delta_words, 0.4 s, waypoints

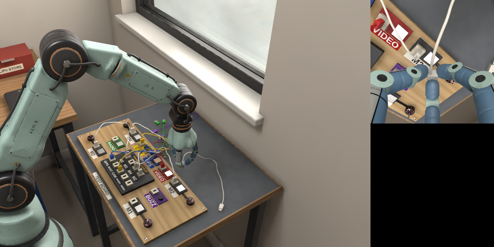R -7 810 841, 1 100 0, 72 -1 -70, 11, tips 0 -14 146, 12 7 146, -11 7 145. Base. Camera 934, 0 61 79, 100 0 0

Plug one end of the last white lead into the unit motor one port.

R left 79 up 3 near 30 tipaway 3 ccw 25 tipleft 1 close 11t501510495i489488492m506496497 B501500500
